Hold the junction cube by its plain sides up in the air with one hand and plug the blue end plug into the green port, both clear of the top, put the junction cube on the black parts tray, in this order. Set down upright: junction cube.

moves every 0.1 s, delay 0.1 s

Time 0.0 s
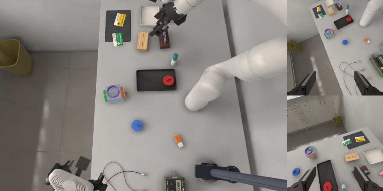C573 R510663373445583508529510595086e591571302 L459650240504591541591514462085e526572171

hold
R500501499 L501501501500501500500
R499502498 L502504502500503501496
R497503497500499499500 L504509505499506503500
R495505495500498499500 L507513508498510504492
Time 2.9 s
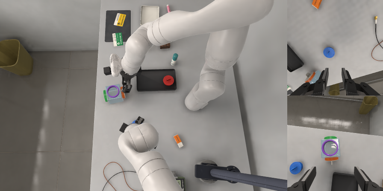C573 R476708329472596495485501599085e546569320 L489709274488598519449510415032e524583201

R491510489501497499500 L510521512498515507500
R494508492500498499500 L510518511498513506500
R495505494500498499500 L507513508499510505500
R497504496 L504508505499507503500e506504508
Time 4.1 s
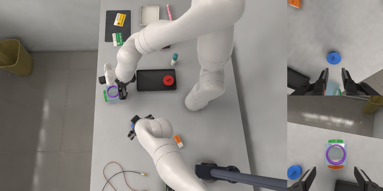C573 R471714324474597495480500598085e535571320 L494720281482597519428500431032e528589211

R499522501500499500500 L499517505500494500500
R498522501 L499519505500494500500
R496519500 L499517504500496500500
R496518499 L499516503500498500500
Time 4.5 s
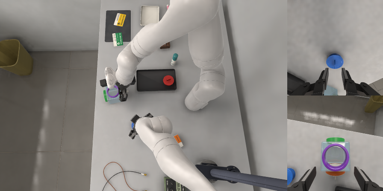C573 R470724325475597495479500598085e525575324 L494727283481597517433500425032e528593217

R496517499 L497513502
R496514500 L498511502
R496512499 L497509502
R498509499 L498507501
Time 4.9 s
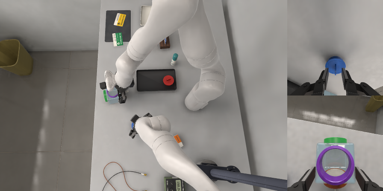C573 R469731324475597495479500598085e517579328 L493733284480597517434500425032e527597221

R499505500 L499503500
hold
hold
hold
R500500500500500500460 L500500500500500500468
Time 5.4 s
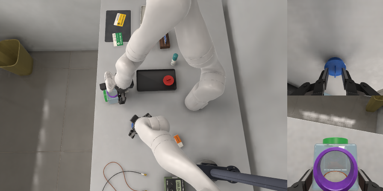C573 R468733324475597495479500598085e514581330 L493735284480597517434500425032e527598222

R500500500500500500460
R500500500500500500460
R500500500500500500490
R500500500500500500490
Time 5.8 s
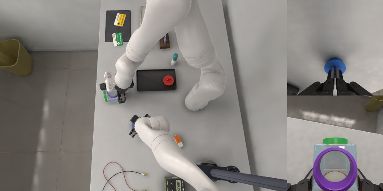C573 R468733324475597495479500598074e514581330 L493735284480597517434500425002e527598222

R500500500500500500490
L500499501
R500496500500499500500 L500494501501498499500
R500491500499498501500 L500487500503497497500
R499482500498496503500 L499477500505496495500e492486481
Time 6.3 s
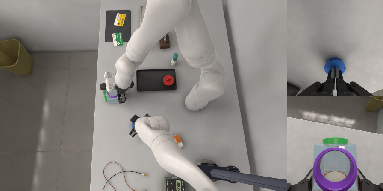C573 R468732324475597494479500598074e515581330 L493734284481597517435501424002e527598221

R500477500497494503500 L498471500506494493500
R500473499497492504500 L495470501508492491500
R503474498496490504500 L490473500509490490500
R504476497495489505500 L488476500509490489500
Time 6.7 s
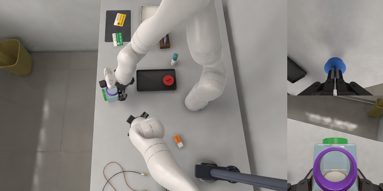C573 R468723324471595489470502595074e526576334 L492722284488596525443514419002e522591211

R505478497495488506500 L487476501510490489500
R506480496495488506500 L486477501510490488500
R506481496494488507500 L486477501510490488500
R505483496494487507500 L486479500510489489500
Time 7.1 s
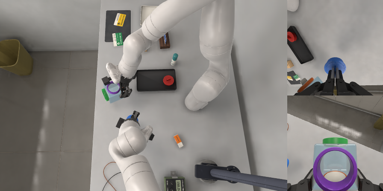C573 R471713323466591478453504588074e540573342 L486711285498593538460534415002e511587198

R505486496494487506500e519504523 L486479501511489489500
R506490496494487506500e514506524 L486480501511490489500
R506493496494487506500 L485481501511490489500
R506496496494488506500 L485482501510490488500e479503475
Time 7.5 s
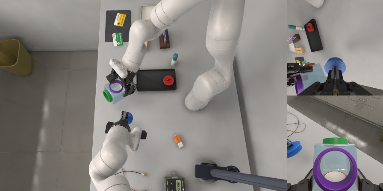C573 R473706321463586464436505577074e550574351 L480702285505586552481551416002e502586186

R506497497494488507500 L486482500510490488500
R506498496494488507500 L486482501511490489500
R506500496495488506500 L486483501511490489500
R507500496495487506500 L486483501510490489500e475511470
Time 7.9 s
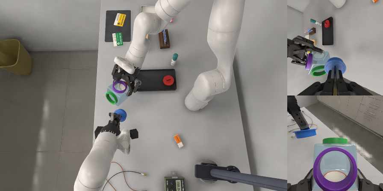C573 R476705319463578449421503561074e554582368 L473693285509574567507566425002e491588172

R506500497495487506500 L487484502510490490500
R506500497495489505500 L491490506508492492500
R506500497496491504500 L496498510506495495500e482514490
R504500497497493504500 L502504514503497497500e483514499
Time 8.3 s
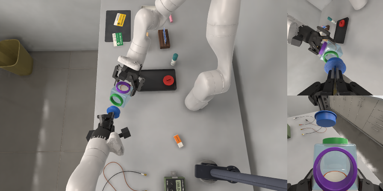C573 R479705318467571438412500547074e556588378 L468687287509564576525572436002e485592165

R502500498498495502500 L505508515e488512506
L506508512e494507509
R500500500 L504506508e497504507
Le499502503
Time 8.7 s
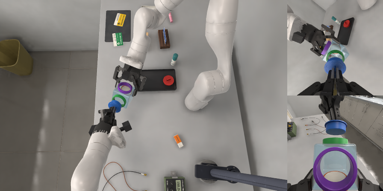C573 R480705317469568434409498540074e556591382 L470689292509562578528573438002e480597167

hold
hold
L501501500501500500500
L502502502
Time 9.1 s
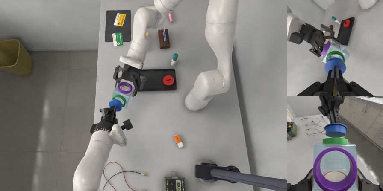C573 R480705317469568434409498540074e556591382 L470690293509562578528573438002e479597167

L503503504
L503503506
L502504506
L502504505
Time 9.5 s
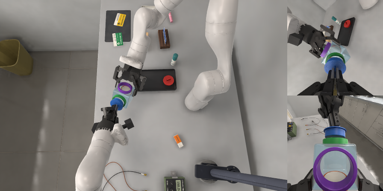C573 R480705317469568434409498540074e555591382 L471691295509561578528574439002e478599168

R500499499 L504504506
R500499498 L505504507
R500498495499499501500 L507505508500501499500
R500497492 L510506509
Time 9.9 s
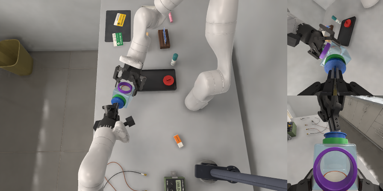C573 R480705317469569434409498541074e556591382 L472693297508561578528574439002e478600170

R499496491 L511506509500502499500
R500495489498498500500 L513507509
L512506508
hold
